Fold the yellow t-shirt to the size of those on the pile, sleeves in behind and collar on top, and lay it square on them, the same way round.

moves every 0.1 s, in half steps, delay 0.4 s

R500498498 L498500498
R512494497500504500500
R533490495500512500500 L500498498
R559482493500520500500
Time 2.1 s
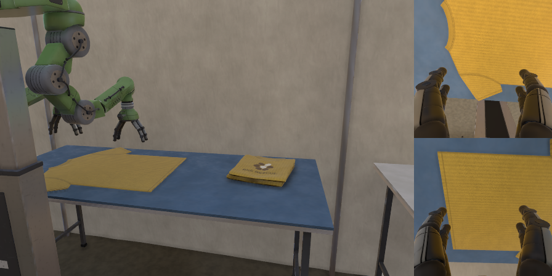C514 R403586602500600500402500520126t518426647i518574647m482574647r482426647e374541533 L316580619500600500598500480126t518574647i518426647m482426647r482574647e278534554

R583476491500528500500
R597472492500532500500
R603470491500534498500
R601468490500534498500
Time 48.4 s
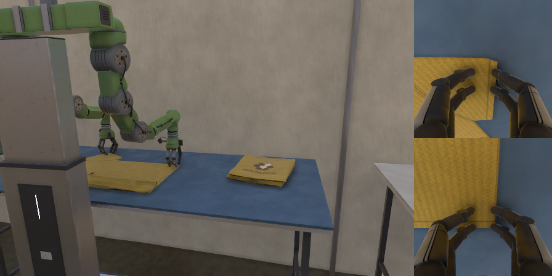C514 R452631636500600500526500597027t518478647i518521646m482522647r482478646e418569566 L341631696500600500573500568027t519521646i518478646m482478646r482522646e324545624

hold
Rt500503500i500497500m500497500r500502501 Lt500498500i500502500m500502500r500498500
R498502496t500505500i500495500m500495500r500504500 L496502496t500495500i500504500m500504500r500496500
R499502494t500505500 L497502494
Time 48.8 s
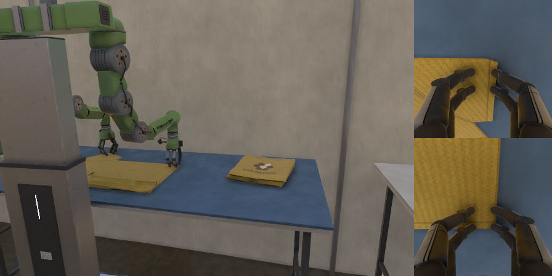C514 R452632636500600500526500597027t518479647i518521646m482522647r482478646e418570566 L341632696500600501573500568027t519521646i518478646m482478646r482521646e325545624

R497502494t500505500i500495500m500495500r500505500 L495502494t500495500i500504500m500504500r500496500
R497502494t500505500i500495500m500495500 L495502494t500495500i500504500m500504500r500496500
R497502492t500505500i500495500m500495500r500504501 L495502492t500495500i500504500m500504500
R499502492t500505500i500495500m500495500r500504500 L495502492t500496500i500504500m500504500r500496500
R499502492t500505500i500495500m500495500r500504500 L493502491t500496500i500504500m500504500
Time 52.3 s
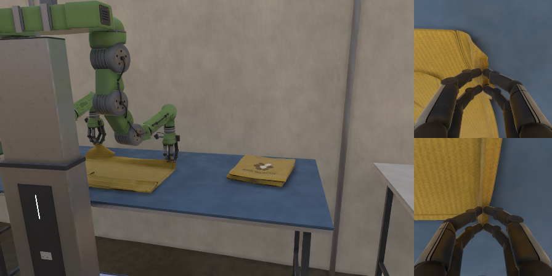C514 R449622626500600500526500597000t518493647i518508647m482507648r482492647e414570558 L333607674500600501554499584000t518506647i518491647m482493648r482508647e318555598

R496486480 L486458453498484500500
R496488482e499500494 L486464455498484500500e491470465
R496492482e498504498 L488472457498484502500e491468465
R495496484e498506496 L489480459498486502500e493474467
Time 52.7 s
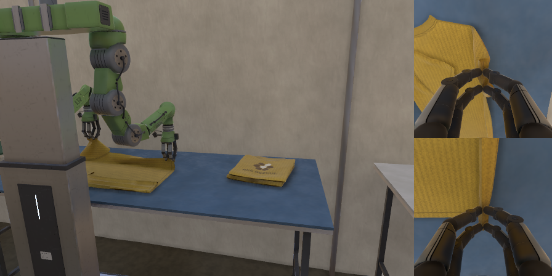C514 R448618622500600500526500597000t518493647i518508647m482507648r482492647e413570554 L331596664500600501544499590000t518506647i518491647m482493648r482508647e316554590

R495498486 L489488465498488500500
R495498490 L490492471498490500500
R497498494
L499498494
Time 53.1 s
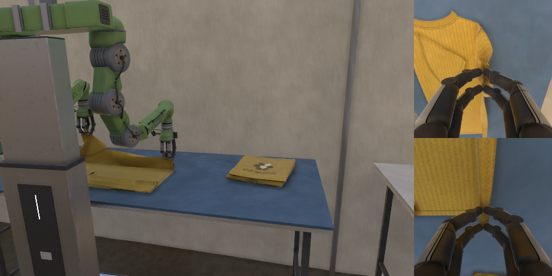C514 R447616618500600500526500597000t518493647i518508647m482507648r482492647e412570552 L328588654500600501532499595000t518506647i518491647m482493648r482508647e314549581

R500500498
hold
hold
hold
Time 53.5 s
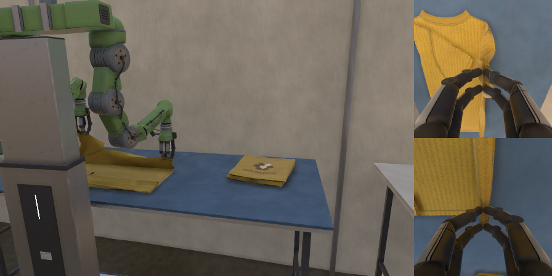C514 R446616616500600500526500597000t518493647i518508647m482507648r482492647e411571550 L327586648500600501526499597000t518506647i518491647m482493648r482508647e313547576

hold
R498498496
hold
R500498498
hold
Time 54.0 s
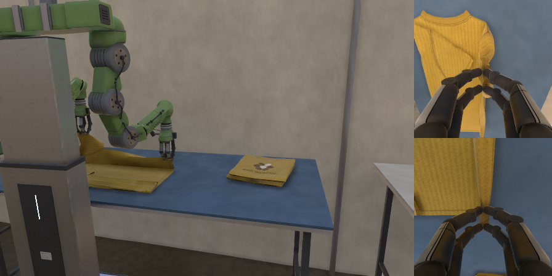C514 R446616616500600500526500597000t518493647i518508647m482507648r482492647e411571550 L327587648500600500526500597000t518506647i518491647m482493648r482508647e313547576

hold
hold
hold
hold
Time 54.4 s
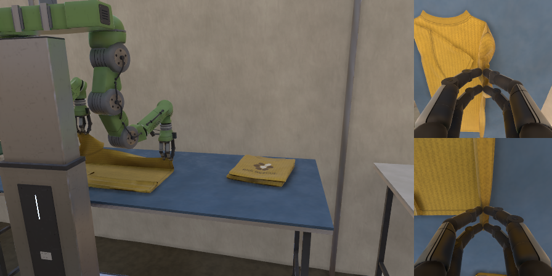C514 R446616616500600500526500597000t518493647i518508647m482507648r482492647e411571550 L327587648500600500526500597000t518506647i518491647m482493648r482508647e313547576

hold
hold
hold
hold
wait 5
